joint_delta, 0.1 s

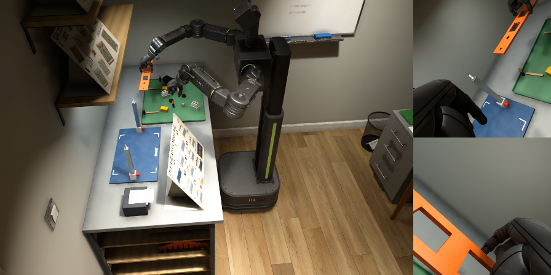R joints 92 37 -92 80 64 -64 51, 668 -185 227, 0 0 -100, 100 -3 0, 32, tips 13 8 104, 13 67 105, 5 38 53, -9 35 47, -18 35 43. L joints 121 70 -102 122 91 -66 29, 470 223 340, 0 0 -100, -90 45 0, 14, tips 13 -21 105, 12 -58 105, 6 -36 62, -9 -34 56, -18 -33 50. Torso joints 759. Base. Camera 367 1647 1386, -3 -72 -69, -100 5 -2

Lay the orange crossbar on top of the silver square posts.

R550489521470541448468485t500517499i502484498m500500500r500500500l500500500 L500500500501500500500500t500500500i500500500m500500500r500500500l500500500 B500500500
